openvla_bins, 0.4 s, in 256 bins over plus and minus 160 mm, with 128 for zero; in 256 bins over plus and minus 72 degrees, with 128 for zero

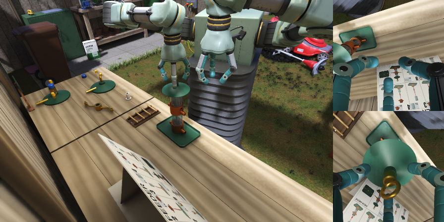R 33 -122 772, 7 79 61, 85 28 -46, 69, tips 0 -42 147, 38 22 147, -36 20 147. L 149 -105 613, 7 79 61, 83 29 -47, 39, tips 0 28 146, 24 -14 147, -24 -14 146. Base. Camera 663, -7 -79 -61

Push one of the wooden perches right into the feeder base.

128 122 123 128 128 128 120 128 128 128 128 128 128 128 128 128 127 123 123 128 128 128 71 128 128 128 128 128 128 128 128 128 128 128 128
